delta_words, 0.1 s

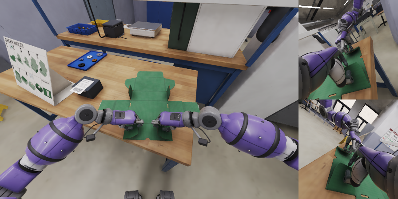R 49 458 204, -34 94 8, -91 -34 23, 7, tips 18 31 106, 18 63 108, 6 43 74, -10 40 66. L -64 459 208, 34 94 6, -93 34 -17, 8, tips 18 -31 106, 17 -64 108, 6 -43 74, -10 -40 66. Base. Head 0 50. Camera 477, 0 77 64, 100 0 0

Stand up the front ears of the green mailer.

R right 0 open 1t500500501i500500501m500500500r500500500 L right 0 close 1t500500500i500501499m500500499r500500499 B500500500
